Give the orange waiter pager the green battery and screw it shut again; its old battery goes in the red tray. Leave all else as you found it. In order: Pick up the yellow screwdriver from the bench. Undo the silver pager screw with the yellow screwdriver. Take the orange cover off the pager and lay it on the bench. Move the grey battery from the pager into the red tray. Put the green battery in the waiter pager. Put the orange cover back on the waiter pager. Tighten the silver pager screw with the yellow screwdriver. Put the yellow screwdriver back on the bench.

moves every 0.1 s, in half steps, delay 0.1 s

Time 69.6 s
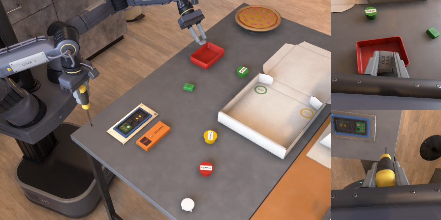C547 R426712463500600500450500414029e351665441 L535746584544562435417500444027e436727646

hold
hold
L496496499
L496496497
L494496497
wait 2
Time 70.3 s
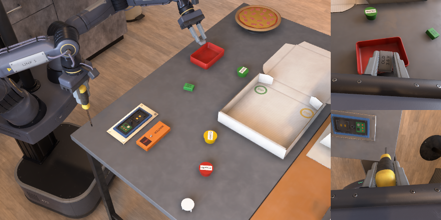C547 R426712463500600500450500414029e351665441 L535746584543562435417500445027e436727646

hold
L512512490
L526530480500500498500
L537546472
L537550472
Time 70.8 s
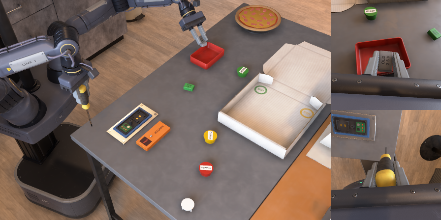C547 R426712463500600500450500414029e351665441 L538750581543562434417500445027e440730642

L528552476
L515548484
L505538493
L501524496
L498508498
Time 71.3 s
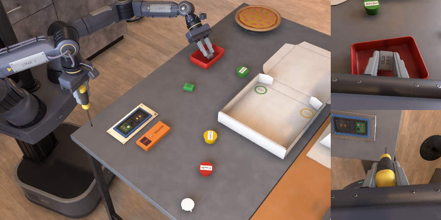C547 R426712463500600500450500413029e351665441 L544763577544562435417500445027e444736638

hold
hold
L498498500
hold
hold
L498498500
hold
hold
L498498500500500500515
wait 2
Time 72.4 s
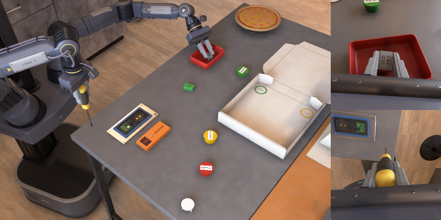C547 R426712463500600500450500414029e351665441 L544764577544562435417500445027e444736638

hold
hold
L498498500
L498486502
L495468505
L490446513
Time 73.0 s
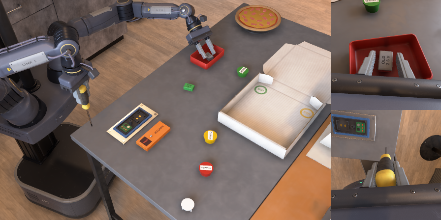C547 R426712463500600500450500414029e351665441 L544762577544562435417500445042e444735638

L482430521
L467430513498496498506
L449442488498486498500
L437464453498478498500
L434488422498472498500
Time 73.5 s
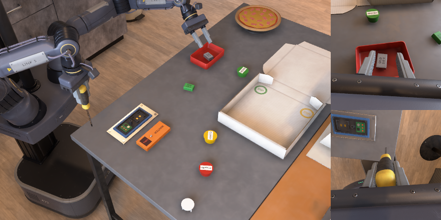C547 R426712463500600500450500414029e351665441 L536747578548561437421501439048e436724646

L438506409498470498500e477430506
L438510407498472500500e488408484
L444508412496474499500e496396465
L445508416496474499500e507412455
L448508423498474500500e521454457
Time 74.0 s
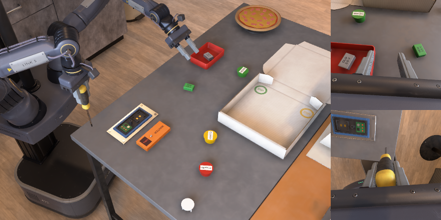C547 R426712462500600500450500414029e351666441 L521749556564559450438501422048e433702642

L448508423498474500500e537490457
L445508418498472498500e553512448
L451506427496474497500
L463502443496480497500
L479500468498488500500
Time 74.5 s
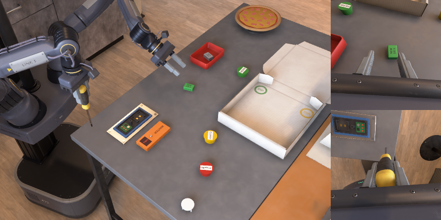C547 R426712462500600500450500414029e351666441 L509751536574557464456500410048e444703630

hold
hold
hold
hold
hold
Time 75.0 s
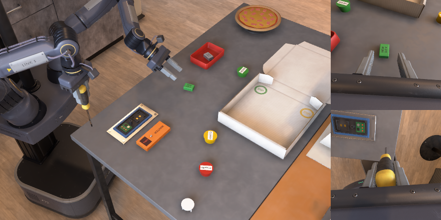C547 R426712462500600500450500414029e351666441 L507752533575557467459500409048e445703628

L509516497
L519532493
L530540491500498500500
L533534487
L533532487
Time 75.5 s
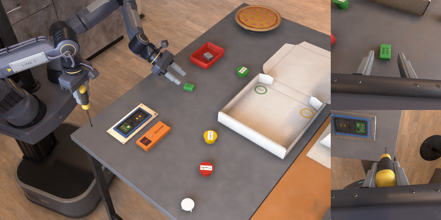C547 R426712462500600500450500414029e351666441 L513759531575557467460500408048e449709625

L531528487
L529522486
L526518488
L515510492
hold
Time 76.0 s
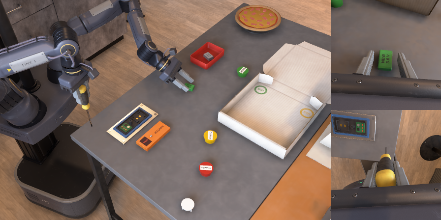C547 R426712462500600500450500414029e351666441 L520765528575557467460500408048e453714621

L498498502
L498498502500500500460
L498498502500500500460
L498498500500500500460
hold
L498498500500500500460
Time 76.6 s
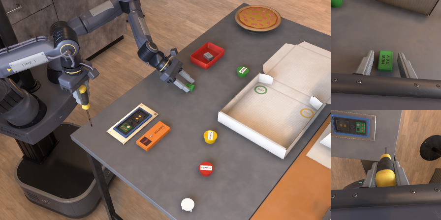C547 R426712462500600500450500414029e351666441 L520765528575557467460500408038e453714621

L498498502500500500469
hold
hold
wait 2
L498474500e498492500
L496450497500504500500
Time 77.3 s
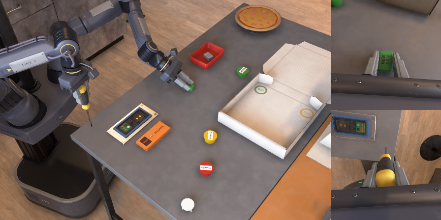C547 R426712462500600500450500414029e351666441 L520763528575557467460500408027e453714621

L482434485500520500500
L465438468500538500500
L449456455500554500500
L442478448500562500500e480480521
L439492450500564500500e491502517
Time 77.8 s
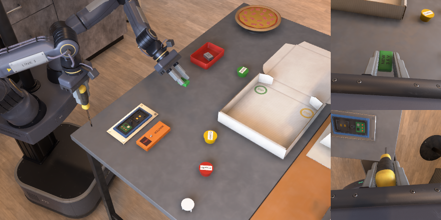C547 R425712462500600500450500414029e351666441 L511752520560558444432500427027e447704625

L441494452498564500500e504532515
L439494451498564500500e519570509
L435496451498566500500e528602505
L431496450500568498500e533608487
L431496454500568498500
